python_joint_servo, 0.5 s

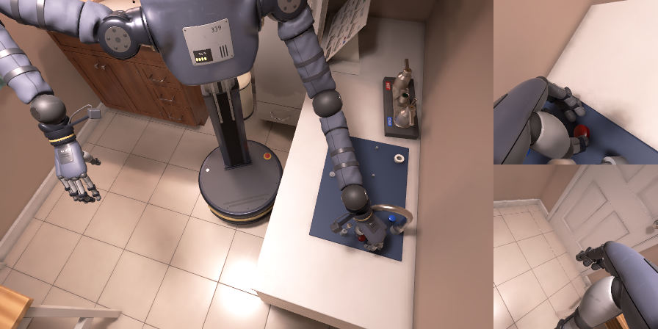R joints 22 122 -52 138 51 -23 61, 350 -410 323, 0 0 -100, 100 0 0, 96, tips 15 -12 123, 21 106 124, 4 106 125, -13 107 122, -28 104 102. L joints 31 19 -21 54 0 -53 46, 639 358 27, -3 3 -100, -86 -51 1, 25, tips 11 -25 125, 24 -65 126, 7 -66 125, -10 -40 66, -21 -39 60. Torso joints 835. Base. Camera 800 -1 1011, -49 3 -87, 21 97 -8
right.servo_j([0.392, 2.135, -0.911, 2.403, 0.894, -0.399, 1.068])
right.gripper.move(0.096)
right.move_thumb(0.015, -0.012, 0.123)
right.move_index(0.021, 0.106, 0.124)
right.move_middle(0.004, 0.106, 0.125)
right.move_ring(-0.013, 0.107, 0.122)
right.move_little(-0.028, 0.104, 0.102)
left.servo_j([0.538, 0.338, -0.372, 0.939, -0.006, -0.931, 0.808])
left.gripper.move(0.025)
left.move_thumb(0.011, -0.025, 0.125)
left.move_index(0.024, -0.065, 0.126)
left.move_middle(0.007, -0.066, 0.125)
left.move_ring(-0.010, -0.040, 0.066)
left.move_little(-0.021, -0.039, 0.060)
torso.move(0.835)
base.move(0.000, 0.000, 0.000)

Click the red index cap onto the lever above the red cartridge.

right.servo_j([0.393, 2.137, -0.913, 2.404, 0.894, -0.397, 1.068])
left.servo_j([0.536, 0.339, -0.373, 0.944, -0.008, -0.932, 0.811])
left.gripper.move(0.021)
left.move_thumb(0.020, -0.030, 0.125)
left.move_middle(0.006, -0.065, 0.125)
